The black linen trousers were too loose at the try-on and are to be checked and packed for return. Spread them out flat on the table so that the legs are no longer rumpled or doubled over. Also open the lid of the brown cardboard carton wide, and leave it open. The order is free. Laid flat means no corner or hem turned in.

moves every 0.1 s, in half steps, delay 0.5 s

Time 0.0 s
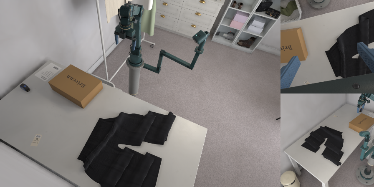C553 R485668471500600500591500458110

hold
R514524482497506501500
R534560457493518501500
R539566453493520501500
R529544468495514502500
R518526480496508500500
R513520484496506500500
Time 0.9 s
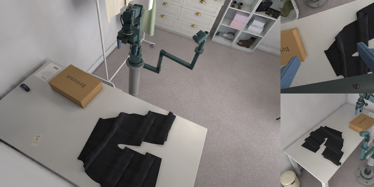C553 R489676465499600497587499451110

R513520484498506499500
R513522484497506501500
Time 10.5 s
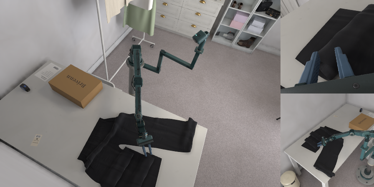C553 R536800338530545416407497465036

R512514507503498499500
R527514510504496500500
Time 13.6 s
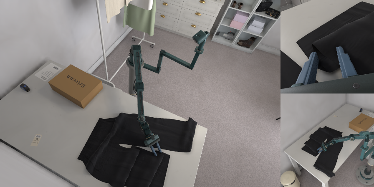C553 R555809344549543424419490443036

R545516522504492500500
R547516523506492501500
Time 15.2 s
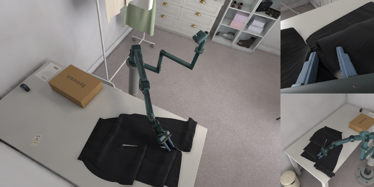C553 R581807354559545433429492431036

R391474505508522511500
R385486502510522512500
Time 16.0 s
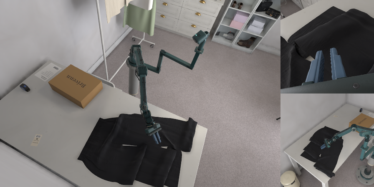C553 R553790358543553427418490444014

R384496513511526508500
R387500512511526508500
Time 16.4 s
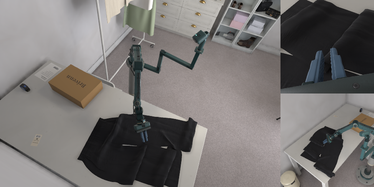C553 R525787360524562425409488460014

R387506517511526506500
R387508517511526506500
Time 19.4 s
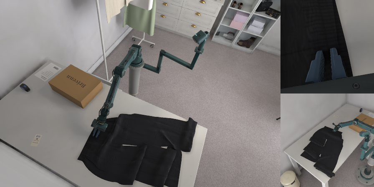C553 R430810375465580451407476528014

R417512524494510506500
R417512524496510507500
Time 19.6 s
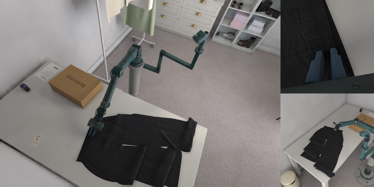C553 R423810376463578450408475530014

R418512526497510505500
R419512529497510505500
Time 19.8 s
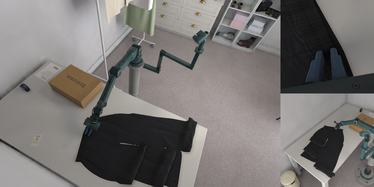C553 R414810377460577450409475533014

R420512530496510507500
R424512532496508507500
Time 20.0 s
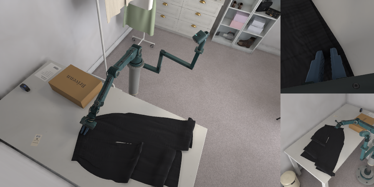C553 R406809379457575449411474537014

R426512533499508506500
R428512536499508506500
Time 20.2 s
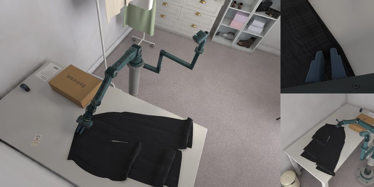C553 R398809381454572449413473540014

R433512537497508505500
R437512537498508504500
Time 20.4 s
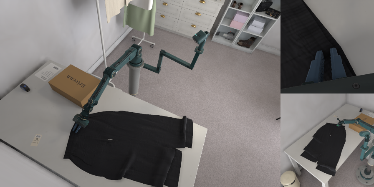C553 R390809383451570449414472544014

R440512536501508503500
R443512535500506504500
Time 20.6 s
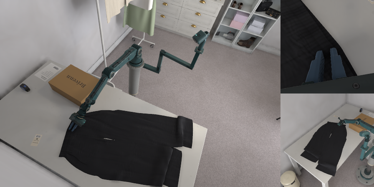C553 R384809385448568448416472546014

R445512534500506504500
R447512535499506502500
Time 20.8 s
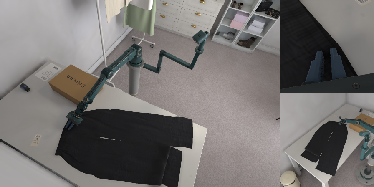C553 R375809389445566449418470549014

R455512533499506502500
R474512523
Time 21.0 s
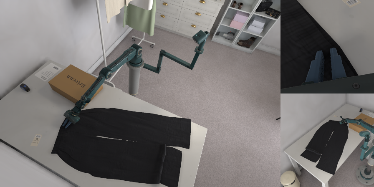C553 R368809392443564449420470552014

hold
hold
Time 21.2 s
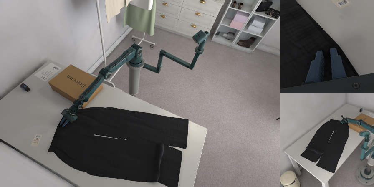C553 R362809395441563449421469554014

hold
R490514515
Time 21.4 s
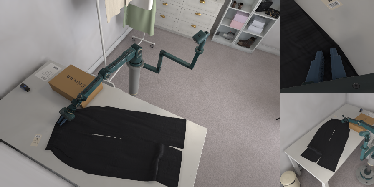C553 R357809398439561450423469555014

R479514523504502500500
R473514529504504500500
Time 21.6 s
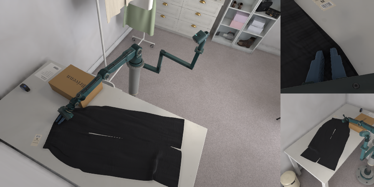C553 R354809399438560450424469557014

R476512528504504497500
R484502521
R495488513
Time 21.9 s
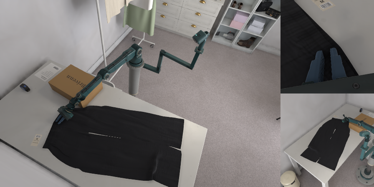C553 R354809400438560450424469557014

R504468509
R511450508
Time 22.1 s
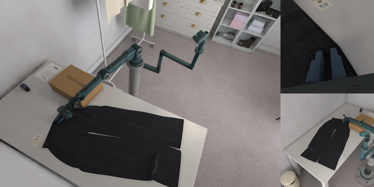C553 R352809401438560450424468557014

R520442506503498499500
R525434509
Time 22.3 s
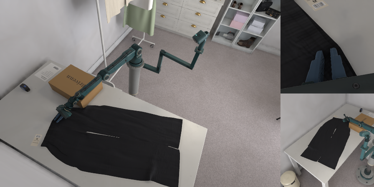C553 R349809403437560451425469558014

R521446507501498498500
R510474503
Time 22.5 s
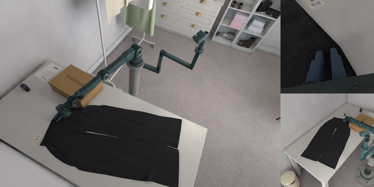C553 R349808404438562452424469558014

hold
hold
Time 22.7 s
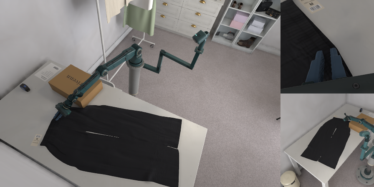C553 R350803405437561452425468558014

R505498503503500499522
R531484519513500498500
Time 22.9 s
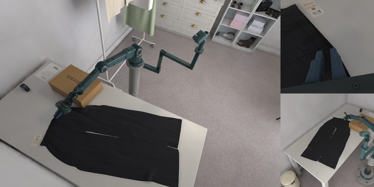C553 R352796406438562452424468557014

R558468536523500499500
R577458548532500499500
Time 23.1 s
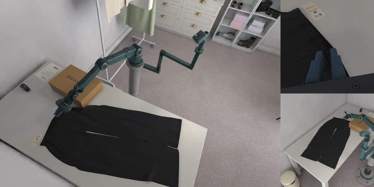C553 R354793407439562452424468556014

R584456559538500500500
R592452565542498502500
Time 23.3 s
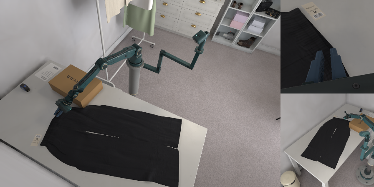C553 R354793407439563452424468556014

R596454570544498503500
R596458572545496506500
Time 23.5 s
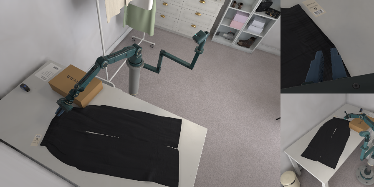C553 R358791409439566455423466554026

R595462576546494511500
R594468578547492514500
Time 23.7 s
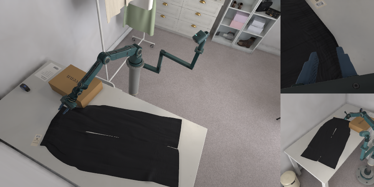C553 R366786415439571464423459550036

R595474581549492515500
R594482582550490517500
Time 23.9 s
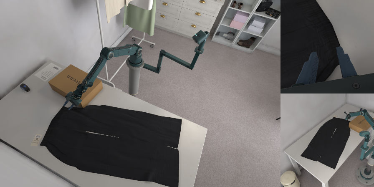C553 R376781421439575474423452542036

R593488584548488521500
R592492583548484525500
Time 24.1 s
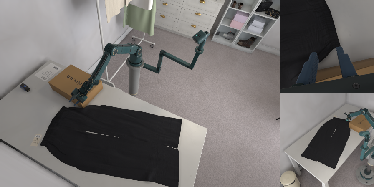C553 R386777429437576485424443532036

R590496582548482528500
R588504581547482530500
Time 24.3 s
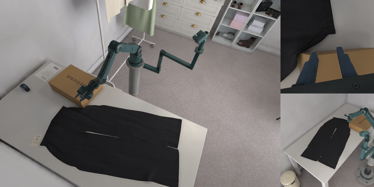C553 R396773437433574496427435520036

R583512578544484533500
R562524567535490532500
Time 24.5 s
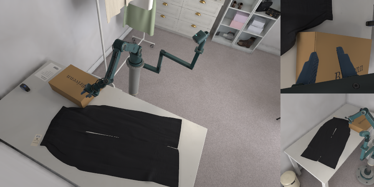C553 R406772446428569505431428505036

R522540544515502526500
R492554528500514521500
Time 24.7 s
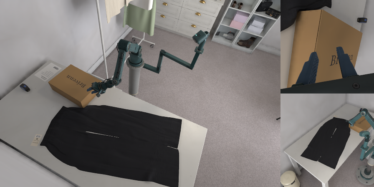C553 R416771455421561512438422487036

R479560518493520517500
R482548513493516512500
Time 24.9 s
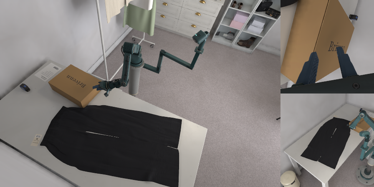C553 R426772463414549515449419470036

R490524506496508507500
hold
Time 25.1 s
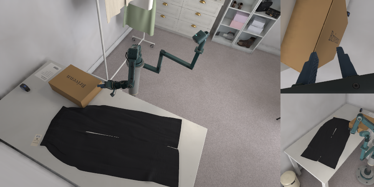C553 R431775470409537517459418460036

R500500500
hold
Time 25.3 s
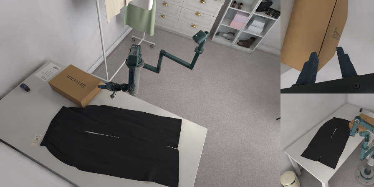C553 R429781472408531523463415464036

R493500505
R474502515
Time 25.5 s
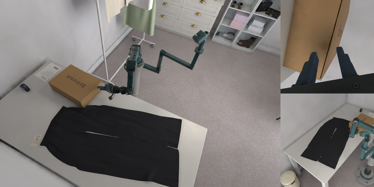C553 R427785473408528527464412468036

R462502520
R464502521
R474496515
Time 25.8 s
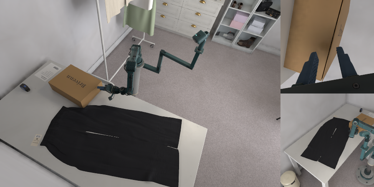C553 R427785473408527527465412468036

R482490508
R487486507
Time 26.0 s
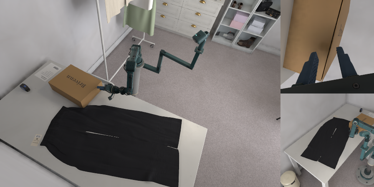C553 R426785474408527527465412468036

R490484506
R490478506
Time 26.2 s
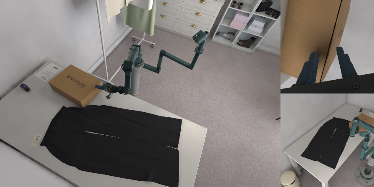C553 R422786476408528527464412468036

R487470507
R484464509
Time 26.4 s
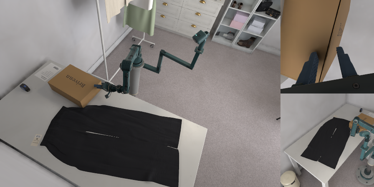C553 R419785478408528527464412468036

R483460511
R486468509
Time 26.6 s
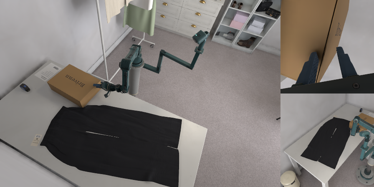C553 R418784479408528527464412468036

R494484503
R497496501
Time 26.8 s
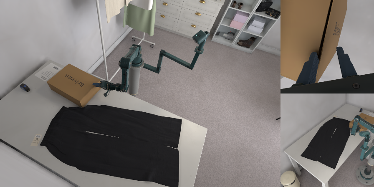C553 R417781479408528527464412468036

hold
hold
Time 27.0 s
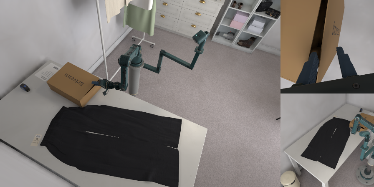C553 R415777480408528527464412468036

R495464488524492506500
R487428473546482511503
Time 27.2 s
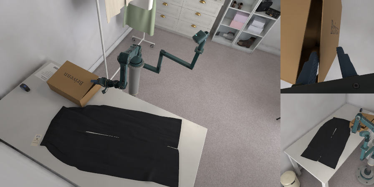C553 R414774481408528527464412468036

R480418453554478506500
R471428439552480501505
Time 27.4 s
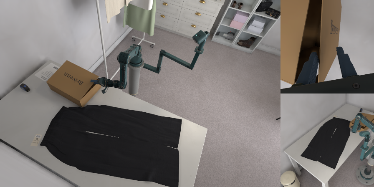C553 R414774481408528527464412468036

R461442429552482496500
R456456422555484495507
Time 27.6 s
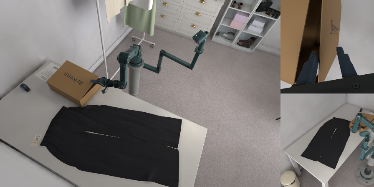C553 R414773481407527527465413466036

R453470418557488494500
R451482417560490494500
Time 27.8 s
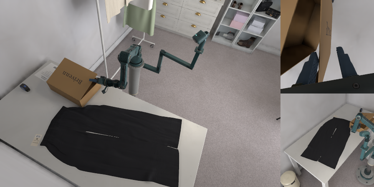C553 R412764477405518524472420447036

R449498421559492491500
R449510425560494489500
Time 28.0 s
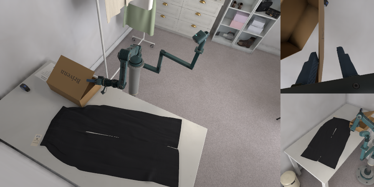C553 R409757470403514521475432431041

R449522430563494488500
R452532438560494489503
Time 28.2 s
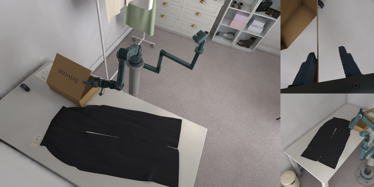C553 R405754464403513519477443421044

R456542447560494489500
R463546455562494490500
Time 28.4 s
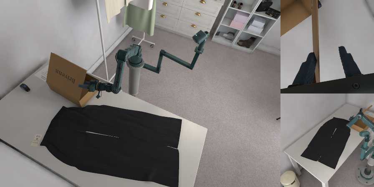C553 R398751453402511518479467408044

R471548462563494493500
R477546467562492495503
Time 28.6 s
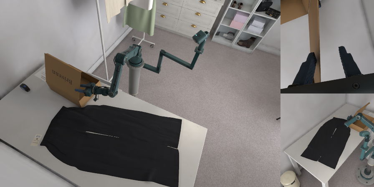C553 R394752447403511519479484404044

R479542468561492496503
R481534472558492497503
